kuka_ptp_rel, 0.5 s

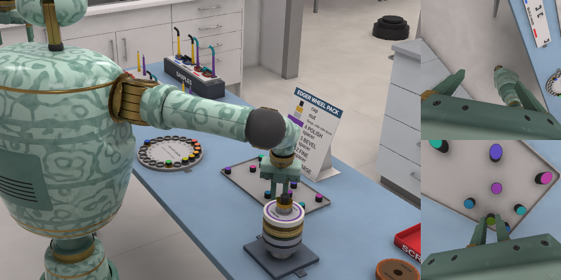R joints 74 97 -98 108 103 -73 21, 294 -525 36, 0 0 -100, 21 -98 0, 19. L joints 156 74 -134 95 153 -131 78, 394 483 336, 0 0 -100, 23 -97 0, 110. Torso joints 386. Base. Camera -941 -879 911, 80 37 -47, 42 -91 0

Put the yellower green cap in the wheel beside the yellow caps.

R: PTP_REL {A1 0.46, A2 -2.43, A3 8.08, A4 12.76, A5 2.39, A6 -12.11, A7 28.62}
R: GRIP(0.0)
L: PTP_REL {A1 -0.12, A2 -0.12, A3 0.03, A4 -0.08, A5 -0.03, A6 0.12, A7 -0.08}
